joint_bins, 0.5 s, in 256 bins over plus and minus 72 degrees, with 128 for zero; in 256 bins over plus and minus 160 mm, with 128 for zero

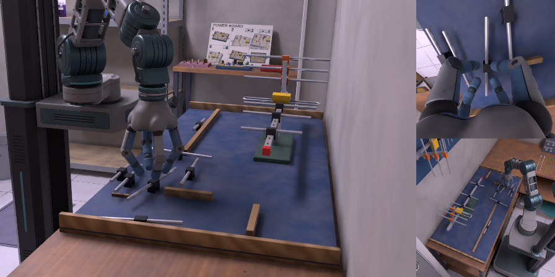R joints 81 -39 30 99 0 51 16, 386 -442 68, 0 0 -100, 52 -85 0, 37, tips 0 -28 158, 28 0 157, 0 28 158, -28 0 158. Torso joints 583. Base. Camera 696 -1388 445, -18 94 -29, 98 20 3

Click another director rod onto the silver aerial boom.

127 128 133 129 128 122 128 60 128 128 128 128 128 128 128 128 128 128 128 128 128 128 128 128
